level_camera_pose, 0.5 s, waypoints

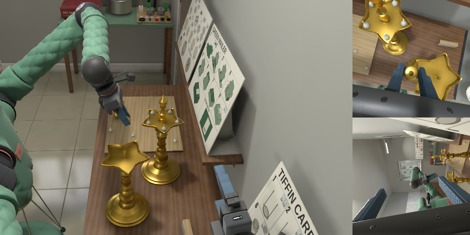R 123 553 498, -20 -7 98, 14 99 10, 110. L -133 720 953, 41 91 5, 12 0 -99, 30. Camera 1087, 3 59 80, 100 -5 0
R531638375480493598514599510110 L467680488541591505512500401030

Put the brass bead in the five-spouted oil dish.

R531638375480494598514599509110 L468688465542591503506500400000
